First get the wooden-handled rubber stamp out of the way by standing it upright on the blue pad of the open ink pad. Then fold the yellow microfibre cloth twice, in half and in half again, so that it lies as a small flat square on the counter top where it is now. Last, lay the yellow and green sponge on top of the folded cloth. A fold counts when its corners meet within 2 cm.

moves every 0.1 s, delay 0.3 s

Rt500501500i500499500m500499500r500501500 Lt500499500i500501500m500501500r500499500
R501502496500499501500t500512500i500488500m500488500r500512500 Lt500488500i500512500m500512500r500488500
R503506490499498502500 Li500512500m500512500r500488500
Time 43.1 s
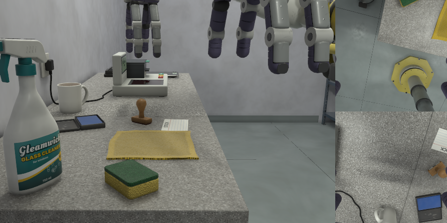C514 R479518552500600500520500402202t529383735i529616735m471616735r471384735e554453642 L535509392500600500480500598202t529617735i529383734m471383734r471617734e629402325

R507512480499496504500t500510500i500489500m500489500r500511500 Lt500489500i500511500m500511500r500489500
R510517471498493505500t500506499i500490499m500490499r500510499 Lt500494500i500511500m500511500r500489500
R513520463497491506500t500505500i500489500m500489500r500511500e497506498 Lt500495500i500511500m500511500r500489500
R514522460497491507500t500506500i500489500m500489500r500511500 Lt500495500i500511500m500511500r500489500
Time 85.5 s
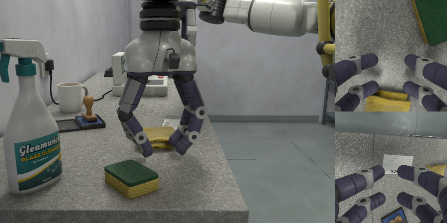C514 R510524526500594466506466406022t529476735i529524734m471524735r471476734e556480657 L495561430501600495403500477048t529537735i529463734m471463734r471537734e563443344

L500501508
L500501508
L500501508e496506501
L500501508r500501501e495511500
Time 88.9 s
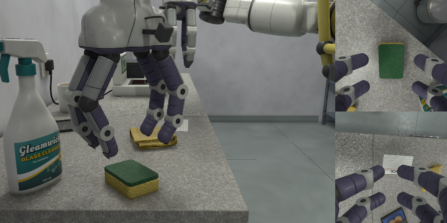C514 R510524526500594466506466406022t529476735i529524734m471524735r471476734e556480657 L481546398500600501420501441085t529555735i529445735m471444735r471556735e575444328

L500522501t500497500i500504500m500504500r500496500
L500526501t500493499i500509499m500509499r500491499
L500528500t500500501i500498500m500499500r500501500e495511499
L500526500500500501500t500501500e496511498
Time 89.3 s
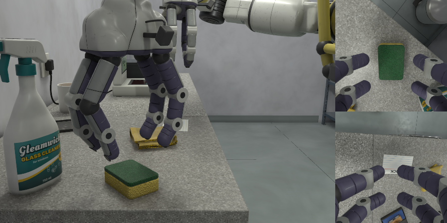C514 R510524526500594466506466406022t529476735i529524734m471524735r471476734e556480657 L481548398500600500420500440079t529552735i529448734m471448735r471553734e574444329

L500522500e497509498
L501516500e498507498
L500507500
hold
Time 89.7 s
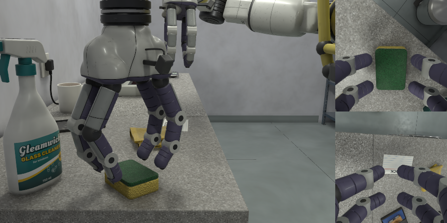C514 R510524526500594466506466406022t529476735i529524734m471524735r471476734e556480657 L481559398500600499420500440073t529550735i529451734m471451734r471549734e572448329

hold
hold
Lt500494500i500505500m500505500r500495500
Lt500488500i500511500m500511500r500489500
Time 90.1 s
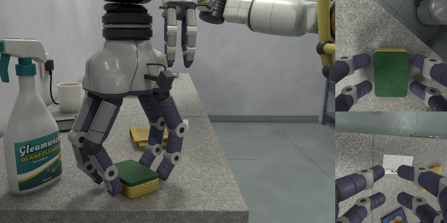C514 R510524526500594466506466406022t529476735i529524734m471524735r471476734e556480657 L481564398500600499420499440077t529551734i529449734m471449734r471551734e571450328

Lm500511500
Lt500499500i500500501m500501500r500500501
Lt500497499i500505499m500505499r500495499
Lt500493498i500510498m500510498r500490498
Lt500489498i500515497m500514497r500486497
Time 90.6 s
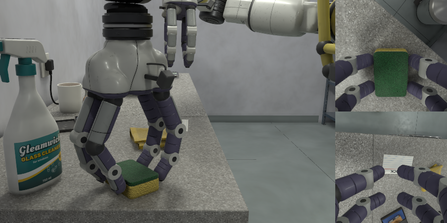C514 R510524526500594466506466406022t529476735i529524734m471524735r471476734e556480657 L481564398500600499420499440060t529542734i529456734m471457734r471543734e571450328

hold
Lt500493499i500510498m500510498r500490498
Lt500493499i500509498m500510498r500490498
hold
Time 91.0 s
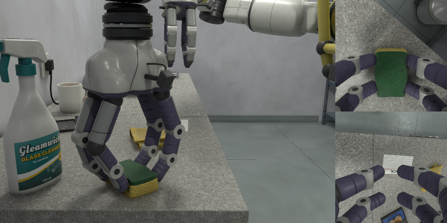C514 R510524526500594466506466406022t529476735i529524734m471524735r471476734e556480657 L481564398500600499420499440049t529537733i529463733m471463733r471537733e571450328

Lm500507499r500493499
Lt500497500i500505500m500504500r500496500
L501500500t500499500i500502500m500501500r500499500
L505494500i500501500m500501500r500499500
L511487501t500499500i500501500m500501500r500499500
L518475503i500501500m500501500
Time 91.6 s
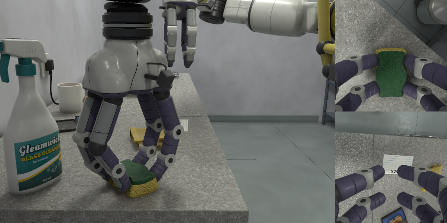C514 R510524526500594466506466406022t529476735i529524734m471524735r471476734e556480657 L481563398500600499420499440042t529534734i529466733m471466733r471534734e571450328

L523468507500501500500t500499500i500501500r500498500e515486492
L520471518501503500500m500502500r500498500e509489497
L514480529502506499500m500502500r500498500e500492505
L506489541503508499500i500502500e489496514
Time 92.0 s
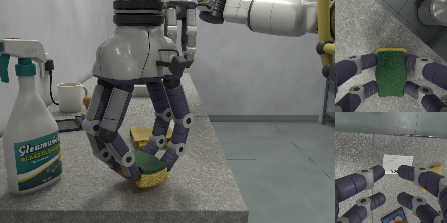C514 R510524526500594466506466406022t529476735i529524734m471524735r471476734e556480657 L487556399499600499420499440047t529536735i529463734m471464734r471536734e575446326

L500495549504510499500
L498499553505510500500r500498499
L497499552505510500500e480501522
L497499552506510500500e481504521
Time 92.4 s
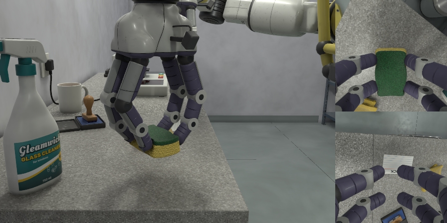C514 R510524526500594466506466406022t529476735i529524734m471524735r471476734e556480657 L492549413498600503415500448049t529536735i529462735m471462735r471537735e576443327

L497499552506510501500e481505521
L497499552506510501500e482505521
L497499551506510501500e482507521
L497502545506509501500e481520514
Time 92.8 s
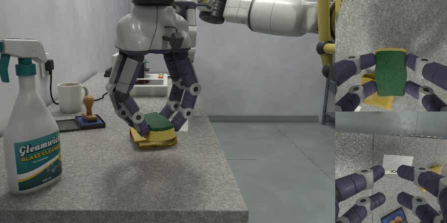C514 R510524526500594466506466406022t529476735i529524734m471524735r471476734e556480657 L491548435500600509408503461049t529536735i529461735m471462735r471538735e567442338

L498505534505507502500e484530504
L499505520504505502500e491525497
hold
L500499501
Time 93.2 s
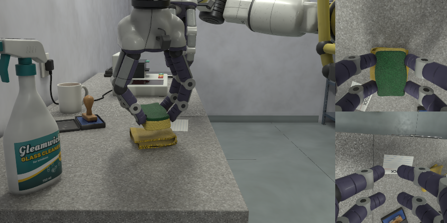C514 R510524526500594466506466406022t529476735i529524734m471524735r471476734e556480657 L490548453501599514404504473049t529536735i529461735m471462735r471538735e559445347

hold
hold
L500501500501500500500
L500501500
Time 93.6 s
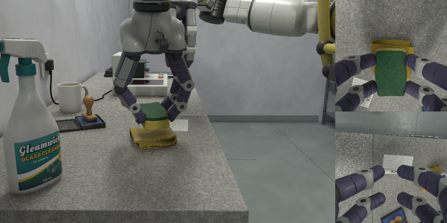C514 R510524526500594466506466406022t529476735i529524734m471524735r471476734e556480657 L490549458499599517403503477049t529536735i529461735m471462735r471538735e557451347

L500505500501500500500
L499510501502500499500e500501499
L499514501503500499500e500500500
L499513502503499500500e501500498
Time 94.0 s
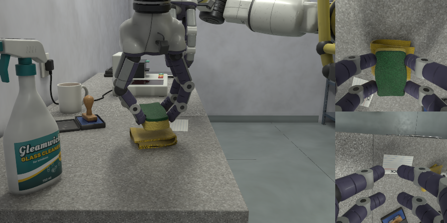C514 R510524526500594466506466406022t529476735i529524734m471524735r471476734e556480657 L490549458499598518403504477049t529536735i529461735m471462735r471538735e557452347

L500513501503499500500e501501498
L500511501e501501498
L500507500e501501498
Le500501499
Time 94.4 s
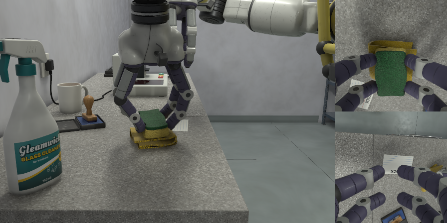C514 R510524526500594466506466406022t529476735i529524734m471524735r471476734e556480657 L490555459500598521403506477049t529536735i529461735m471462735r471538735e557452346

hold
L500500500
Lt500499499i500503499m500502499
Lt500503500i500499500m500498500r500502500
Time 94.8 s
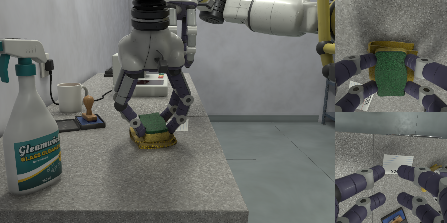C514 R510524526500594466506466406022t529476735i529524734m471524735r471476734e556480657 L490557459500597523403506477049t529536735i529461735m471462735r471538735e557453346

Lt500511500i500492500m500491500r500509500
Lt500515500i500487500m500487500r500513500
Lt500513499i500488499m500487499r500512499
Lm500492499
Lt500502500r500503500
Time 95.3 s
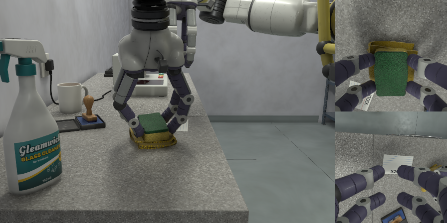C514 R510524526500594466506466406022t529476735i529524734m471524735r471476734e556480657 L490557459500597523403506477057t529541735i529458735m471459735r471542735e557453346

Li500499500
hold
hold
hold
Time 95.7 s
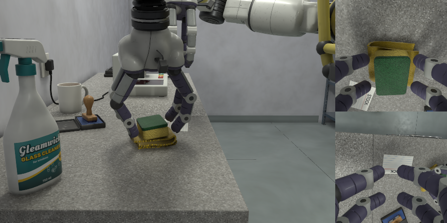C514 R510524526500594466506466406022t529476735i529524734m471524735r471476734e556480657 L490557459500597523403506477081t529553735i529447735m471447734r471553735e557453346

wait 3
L500499500
L500492499e504488501
L500483496e507481501
L501470493
L504462489
L510461482500501500500
L517462477e523488477
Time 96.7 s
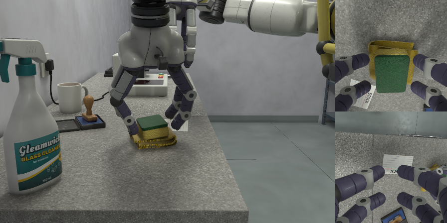C514 R510524526500594466506466406022t529476735i529524734m471524735r471476734e556480657 L490554459500597523403506477081t529553735i529447735m471447734r471553735e558449346

L523465472e526491473
L525469471e527492472
L525472473e526493475
L524474475e524495478
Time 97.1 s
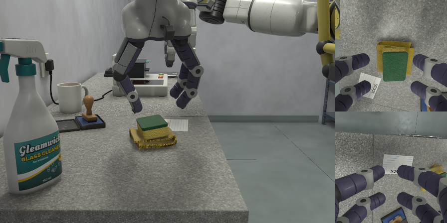C514 R510524526500594466506466406022t529476735i529524734m471524735r471476734e556480657 L494538452499597523403505477081t529553735i529447735m471447734r471553735e566441340

L518480481
L512486487
L506494494
hold
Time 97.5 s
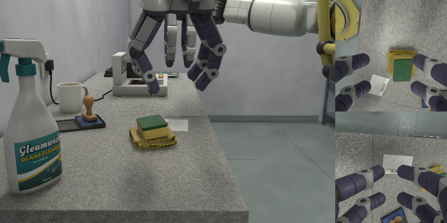C514 R510524526500594466506466406022t529476735i529524734m471524735r471476734e556480657 L504526440499597524403504477081t529553735i529447735m471447734r471553735e578439328

hold
hold
hold
hold
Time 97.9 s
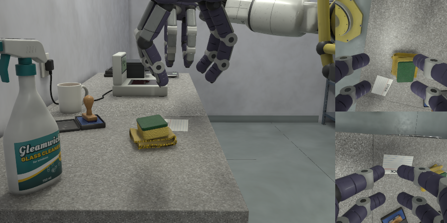C514 R510524526500594466506466406022t529476735i529524734m471524735r471476734e556480657 L507522437499597523403505477081t529553735i529447735m471447734r471553735e581438325

hold
hold
hold
hold
